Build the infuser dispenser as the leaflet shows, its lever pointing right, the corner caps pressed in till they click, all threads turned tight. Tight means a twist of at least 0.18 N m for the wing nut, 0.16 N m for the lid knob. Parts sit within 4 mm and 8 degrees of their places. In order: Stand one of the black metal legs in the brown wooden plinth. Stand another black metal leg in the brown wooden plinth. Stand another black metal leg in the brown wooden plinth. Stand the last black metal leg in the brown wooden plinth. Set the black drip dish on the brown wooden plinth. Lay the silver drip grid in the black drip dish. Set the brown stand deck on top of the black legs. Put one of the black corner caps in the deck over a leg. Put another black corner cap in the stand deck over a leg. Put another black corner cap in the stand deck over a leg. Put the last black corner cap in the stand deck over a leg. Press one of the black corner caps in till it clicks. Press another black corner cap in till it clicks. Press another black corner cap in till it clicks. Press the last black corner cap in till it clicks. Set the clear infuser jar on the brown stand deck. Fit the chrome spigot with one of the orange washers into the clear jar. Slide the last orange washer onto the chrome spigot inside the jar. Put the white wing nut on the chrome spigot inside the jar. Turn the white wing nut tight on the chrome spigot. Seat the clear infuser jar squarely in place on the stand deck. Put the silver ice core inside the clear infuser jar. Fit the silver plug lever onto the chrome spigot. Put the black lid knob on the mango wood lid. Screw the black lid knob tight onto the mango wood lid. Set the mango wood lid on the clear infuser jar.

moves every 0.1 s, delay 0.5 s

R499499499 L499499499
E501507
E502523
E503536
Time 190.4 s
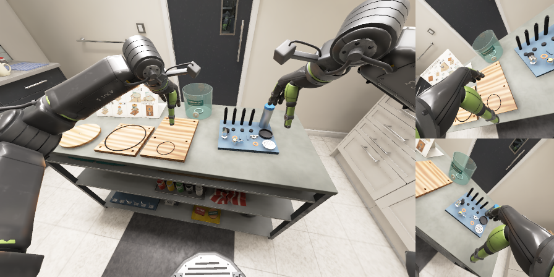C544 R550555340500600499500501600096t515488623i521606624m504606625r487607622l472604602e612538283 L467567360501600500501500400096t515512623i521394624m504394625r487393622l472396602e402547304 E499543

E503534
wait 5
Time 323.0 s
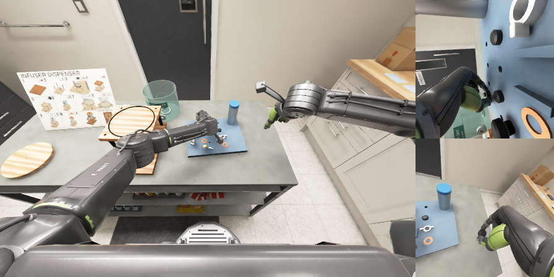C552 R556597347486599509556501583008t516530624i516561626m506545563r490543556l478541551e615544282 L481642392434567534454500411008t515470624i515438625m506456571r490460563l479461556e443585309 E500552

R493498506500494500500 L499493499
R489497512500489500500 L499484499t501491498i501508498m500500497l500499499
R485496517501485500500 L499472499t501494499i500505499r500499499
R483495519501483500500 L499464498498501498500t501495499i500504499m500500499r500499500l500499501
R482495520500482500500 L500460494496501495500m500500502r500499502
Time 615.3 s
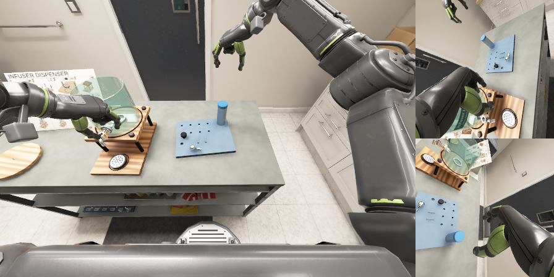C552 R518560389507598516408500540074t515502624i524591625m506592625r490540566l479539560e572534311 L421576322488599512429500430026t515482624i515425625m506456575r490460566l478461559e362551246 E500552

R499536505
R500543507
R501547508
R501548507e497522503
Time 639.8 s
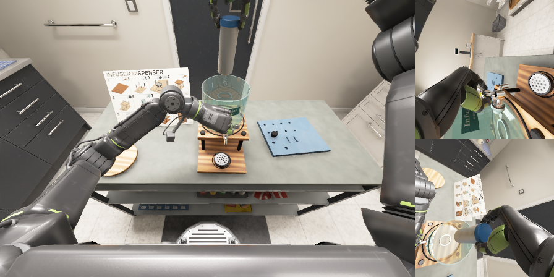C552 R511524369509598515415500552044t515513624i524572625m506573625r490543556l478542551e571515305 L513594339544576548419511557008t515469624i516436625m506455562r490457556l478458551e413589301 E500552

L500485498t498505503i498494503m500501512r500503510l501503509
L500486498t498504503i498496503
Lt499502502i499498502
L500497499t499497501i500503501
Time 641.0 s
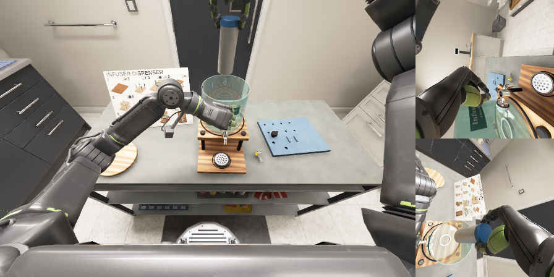C552 R511524369509598515415500552044t515513624i524572625m506573625r490543556l478542551e571515304 L513589339543576548419510557000t515459625i517446626m506456574r490460566l479461560e413586303 E500552

R502510501 L495492483499498500500t500496499m500500497l500499498
R503515502 L483491481497493500500m500500497r500499498
R504518502500500499500 L470493483495487501500l500499499
R503519502501500499500 L459497489493482501500
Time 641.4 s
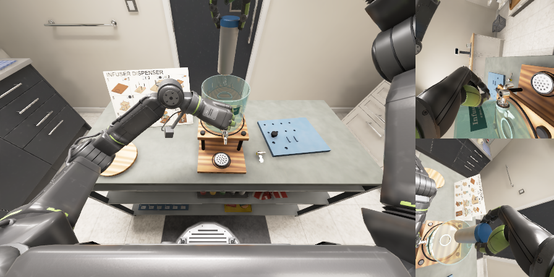C552 R511524369509598515415500552044t515513624i524572625m506573625r490543556l478542551e571515304 L513589338543576548419510557000t515457624i517447626m506456571r490460563l479461557e413586303 E500552

R502521502 L452500495491480501500t500496498
R502523501 L449501498490479501500m500500501
R501524500 L450502499490478501500i500504499
R501525499e509513501 L450502498490478501500t500497499
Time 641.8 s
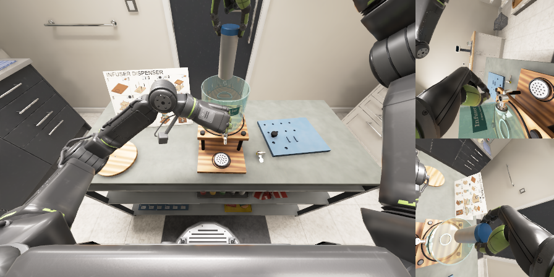C552 R512531370510598515415501552044t515513624i524572625m506573625r490543556l478542551e574519305 L506586331538578549413512548000t515458624i517446626m506456568r490459561l479460555e406585299 E500552

R500525498e507510501 L450502498491478502500
R500525498 L450502498491478502500
R500525499 L451502499491478501500
R501525499 L451501499490478501500
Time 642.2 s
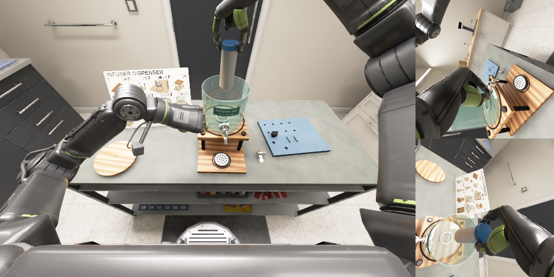C552 R513541372510598516415501552044t515513624i524572625m506573625r490543556l478542551e579525306 L485587331522585547403516517000t515458624i517447626m506456568r490459560l478460555e390583288 E500552

R501526499 L450502500490478502500
R501525499 L450502500491479502500
R501525499 L450502499491478501500
R501525498 L450501499491478501500i501503499
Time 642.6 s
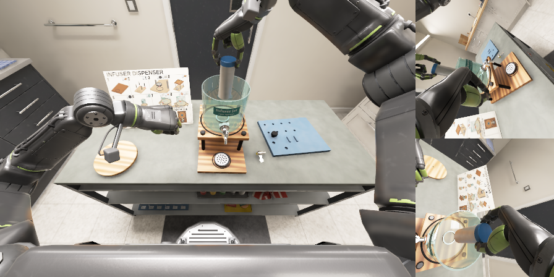C552 R513553372510598516415501552044t515513624i524572625m506573625r490543556l478542551e583531307 L462589331507592540403514483000t515458624i516447626m506456568r490459560l478460555e376577274 E500552

R501523498 L453501500491480502500
R501519499 L462501500493484502500
R501512500e501504500 L474501499495488501500
R501505499 L488499499
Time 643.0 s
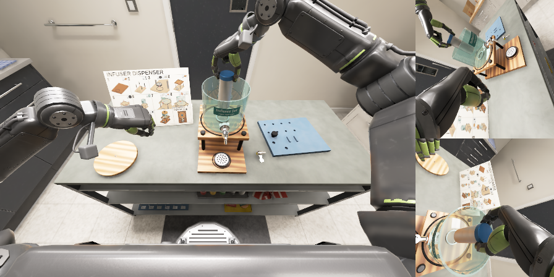C552 R513566372511598516415501552044t515513624i524572625m506573625r490543556l478542551e585537307 L437590330493597524416507447000t515458624i516447626m506456568r490459560l478460555e367567260 E500552

hold
hold
hold
hold
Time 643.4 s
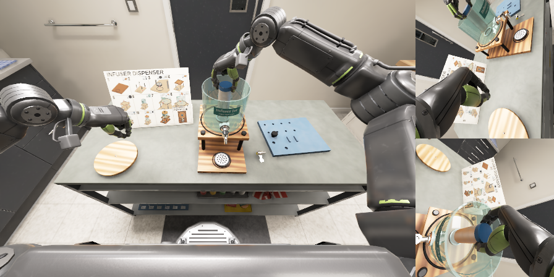C552 R513574372511598515415501552044t515513624i524572625m506573625r490543556l478542551e587541307 L423591330488598513428501430000t515458624i517447626m506456568r490459560l478460555e363559251 E500552

R502498499 L502499499
R503498499 L502500499
hold
L502499498
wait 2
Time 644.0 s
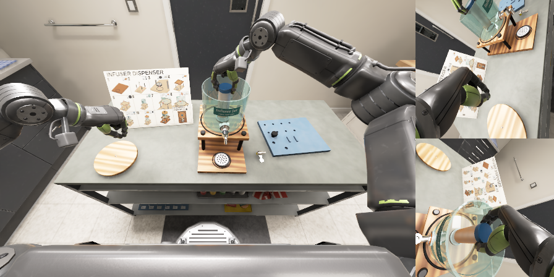C552 R513574372511598516415501552044t515513624i524572625m506573625r490543556l478542551e587541307 L422591330488598513429500430000t515458624i517447626m506456568r490459560l478460555e363558251 E500552

R501504497
R501510497
R502511498
R502508498
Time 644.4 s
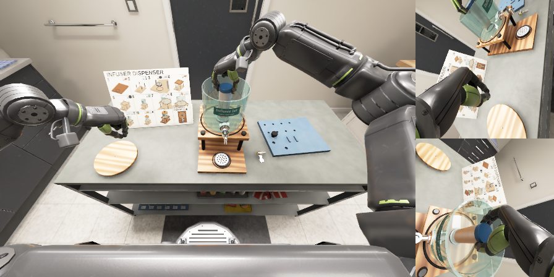C552 R514574372511598516415501552044t515513624i524572625m506573625r490543556l478542551e587541307 L422591330488598513429500430000t515458624i517447626m506456568r490459560l478460555e363558251 E500552

R501507498
R501506498
R501502499
hold
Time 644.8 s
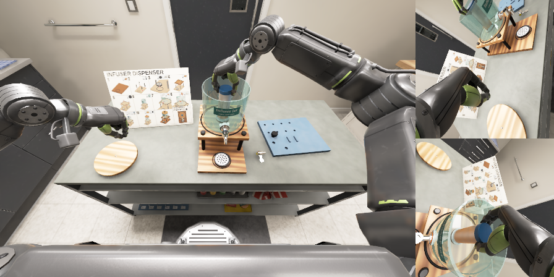C552 R514578372510598516415501552044t515513624i524572625m506573625r490543556l478542551e588543307 L422591330488598513429500430000t515458624i517447626m506456568r490459560l478460555e363558251 E500552

R501499499
hold
hold
hold
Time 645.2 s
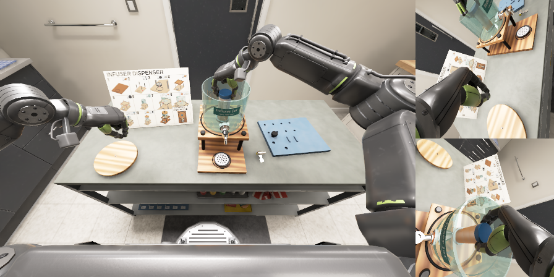C552 R514581371510598516415501552044t515513624i524572625m506573625r490543556l478542551e588545306 L422591330488598513429500430000t515458624i517447626m506456568r490459560l478460555e363558251 E500552

Rt500509499i499495499m500495499
Rt500499500i500499500m500499500
Rt500498500i500502500m500502500
Rt500497500i500505500m500505500
Rt500492500i500515500m500513500r500499502l500499501
Rt500491500i500515500m500513500r500500504l501497503
R501500499t500496500i500510500m500508500r500499504l501498505
Rt500501500i500502500r500497504
R501492499r500498504l500500502
R501479498r500499505l500500502
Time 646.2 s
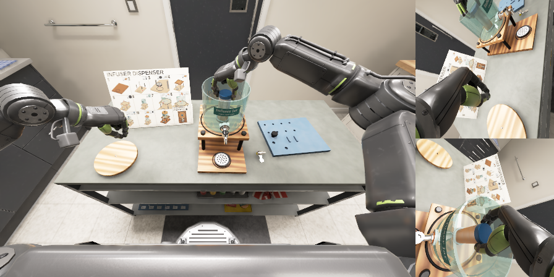C552 R514581372511598516415501552051t515510624i524575626m506577625r490543556l478542551e588545307 L422591330488598513429500430000t515458624i517447626m506456568r490459560l478460555e363559251 E500552

R501470498t500501500
R501468498l500500502
R501468499l500500502e496483499
R501468499r500500501
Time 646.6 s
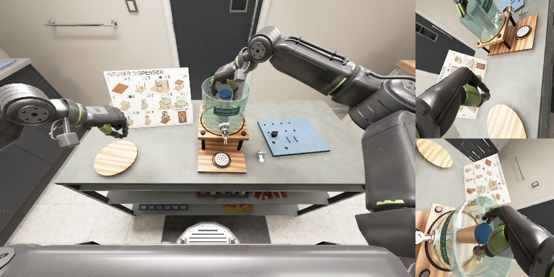C552 R514581372511598516415501552068t515505624i524588626m506587625r490541561l479539556e588544307 L422591330488598513429500430000t515458624i517447626m506456568r490459560l478460555e363559251 E500552

R501475499l501500502
R501488499
hold
hold
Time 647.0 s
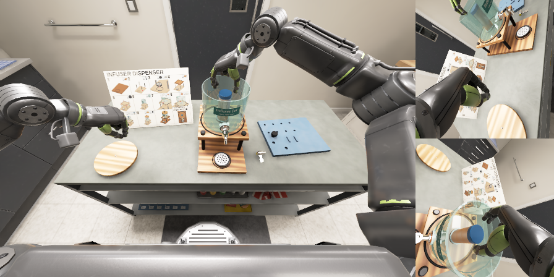C552 R514568372510598516415501552067t515506624i524587626m506587625r490540566l478539558e586538307 L422591330488598513429500430000t515458624i517447626m506456568r490459560l478460555e363558251 E500552

R501499498 Li501502499
hold
Ri499501500m500499500
Rt500496500i497506500m499488496 Li500503499
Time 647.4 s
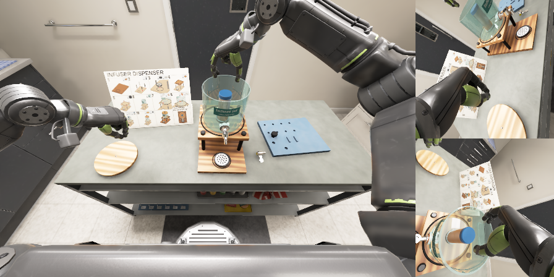C552 R514561372511598516415501552067t515506624i524587626m506587625r490540566l479539560e585535307 L422592330488598513429500430000t515458624i517447626m506456568r490459560l478460555e364559251 E500552

Rt501490500i495512500m499466480
Rt501485499i494516498m500461462
Rt500486499i494512498m501471459
hold
hold
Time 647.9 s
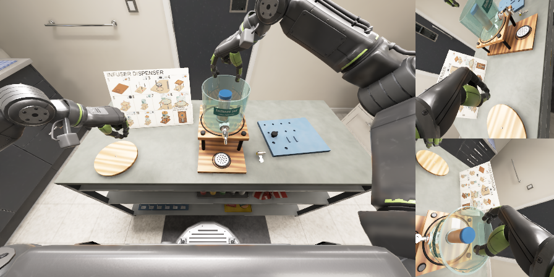C552 R514561372511598516415501552066t515506624i524588626m506586625r490540566l479539560e585535307 L422592330488598513429500430000t515458624i518446626m506456568r490459560l478460555e363559251 E500552

Rm500499494
Rm500500495
R507499498500501500500t500517502i499489502
R518499496500504499500
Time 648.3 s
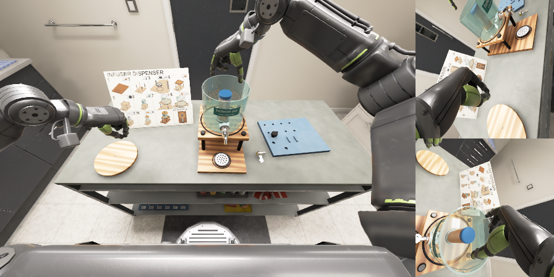C552 R514561372511598516415501552070t515490623i516605624m506544584r490540566l479539560e585535307 L422592330488598513429500430000t515458624i517446626m506456568r490459560l478460555e363559251 E500552

R531499494499507498500i500485501
R543499491499509497500t500510500i500489500
R549499490499511497500t500510500i500490500
R549499490498511497500t500511500i500489500e527497480
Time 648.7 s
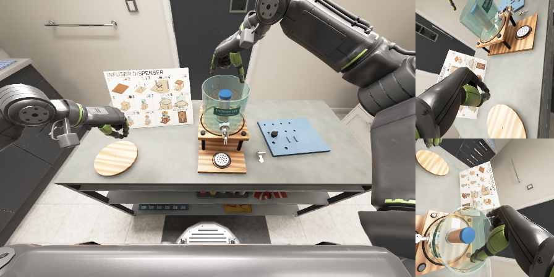C552 R514561371511598516415501552071t515488623i515605624m506543575r490540566l479539560e586535306 L422592330488598513429500430000t515458624i517446626m506456568r490459560l478460555e363559251 E500552

R548500490498512497500t500509500i500489500
R548504489498512497500t500508500i500489500
R544513488497513496500t500501499i500497499r500500499
R536525487497515495500t501508498i501491498m500500498r500500498l500500498
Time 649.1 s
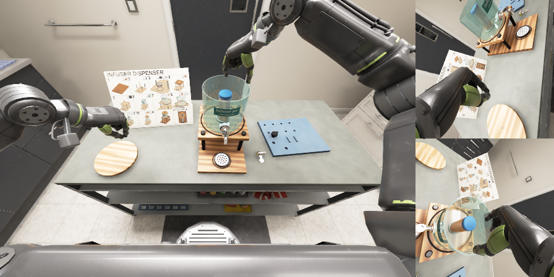C552 R528562369515598513421504561043t515507625i515587626m506543574r490540566l479539560e596536300 L422592330488598513429500430000t515458624i517446626m506456568r490459560l478460555e363559251 E500552

R526536487497515495500t500500499i500497500m500501500r499500500l500500499
R515543487498514496500t501506499i501491499m500500499r500500499l500500499
R507547488498513496500t500498501i500502501m500500501r500500501l500500501e506511495
R504547488498513496500t500506499i500496499m500501500r500500499l501500500
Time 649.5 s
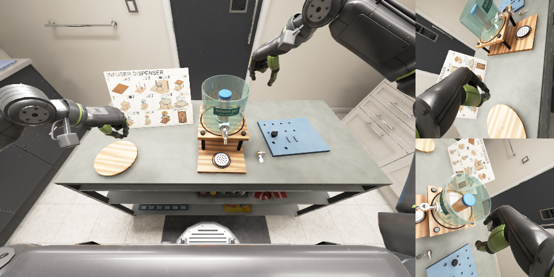C552 R549563364521597507433509574025t515519625i515575626m506543574r490540566l479539560e607536292 L422592330488598513429500430000t515458624i517446626m506456568r490459560l478460555e363559251 E500552

R504547488497513496500t499499501i499504501m500500501r500500501l500500501
R504547487497513497500m500500501
R504548487498513497500t500497501
R504548488498513496500
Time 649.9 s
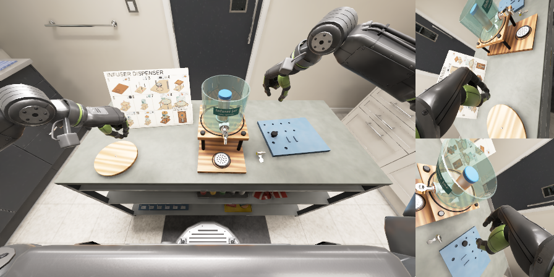C552 R558579359528596498452516586018t515522624i516568625m506543573r490540565l479539559e611541287 L422592331488598513429500430000t515458624i517446626m506456568r490459560l478460555e363559251 E500552

R504543489498511497500
R503533491499508497500e495510505
R502521494499506498500
R500509497 Li500504499
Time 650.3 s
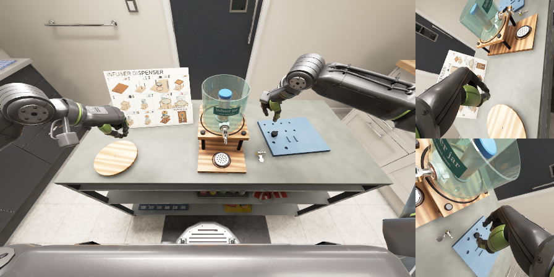C552 R560599353532594488470522593020t515522624i515571626m506543574r490540566l479539560e611548288 L422591331488598513429500430000t515458624i517446626m506456568r490459560l478460555e363559251 E500552

hold
hold
hold
B495500500
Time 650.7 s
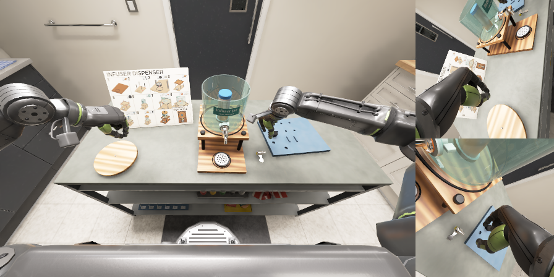C552 R561617349534592481485525596021t515521625i515572626m506543574r490540566l479539560e610553290 L422592330488598513429500430000t515458624i517446626m506456568r490459560l478460555e363558251 E500552

R501499499 B483500499
Li501503499 B469500499
B460500498
B462500499
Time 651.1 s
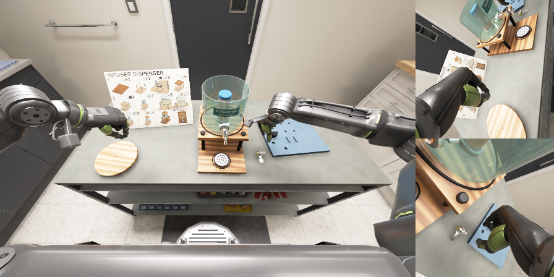C552 R561619349534592480487526596021t515521625i515572626m506543574r490540566l479539560e610554290 L422592330488598513429500430000t515458624i517447626m506456568r490459560l478460555e363559251 E500552

R501498498501500500500 B475500499
R500502505
hold
hold
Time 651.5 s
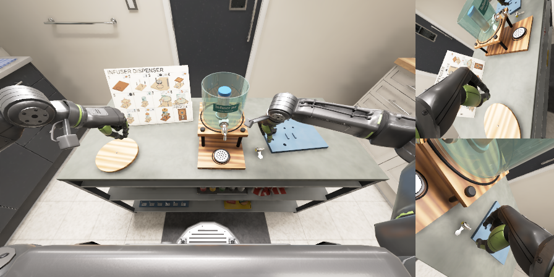C553 R561619347534592480487526596021t515521625i515572626m506543574r490540566l479539560e610554288 L422592329488598512429500430000t515458624i517447626m506456568r490459560l478460555e363557248 E500552

hold
hold
hold
hold
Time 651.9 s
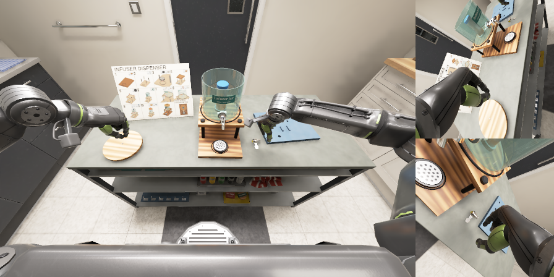C552 R562618350534592481487525596021t515521625i515572626m506543574r490540566l479539560e609554293 L422592332488598513429500430000t515458624i517446626m506456568r490459560l478460555e364560254 E500552

hold
hold
hold
R500507506
